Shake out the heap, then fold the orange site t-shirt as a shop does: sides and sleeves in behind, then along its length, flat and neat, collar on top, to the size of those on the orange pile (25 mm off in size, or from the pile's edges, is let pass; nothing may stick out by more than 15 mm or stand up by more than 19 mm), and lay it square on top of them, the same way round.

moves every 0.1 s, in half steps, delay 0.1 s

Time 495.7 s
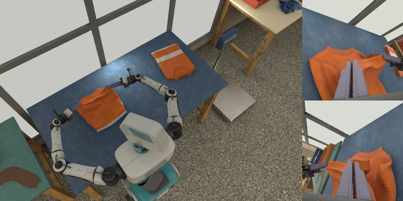C561 R426894503406529480518588544004e549866471 L378892464538543582560421513003e378860338

R510480494521490500500 L507484492505508507500
R508480493519490499500 L504484493505508507500
R507484495516492500500 L503488495506506506500
R507486495512494500500 L502490497504506505500
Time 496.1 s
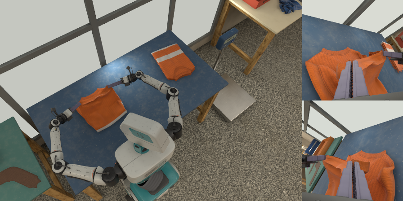C561 R429889502408533479515580558004e551863472 L379889463540541582565424506003e378858337

R504492497507498499500 L504496497
hold
L500500500
hold
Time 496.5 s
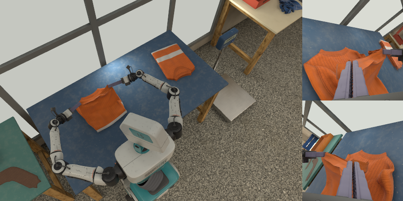C561 R429888502408534479515577562004e552863472 L380888462541541581566425504003e378858337

hold
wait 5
R505490496505496503500 L502492497505502503500
R507482492509492505500 L507484492509506505500
R509478491509492508500 L509478489512510507500
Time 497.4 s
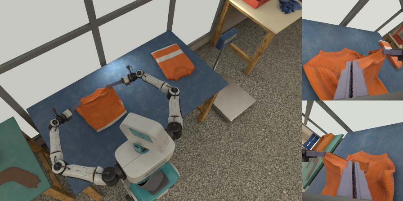C561 R430886501408533477511575565004e553862472 L380886462542539582568426500003e378858336

R512474491511490509500 L509476489514510508500
R515472490513488510500 L510474487514512508500
R515470485513488510500 L512470484516512509500
R516470484515488511500 L513470482517512510500
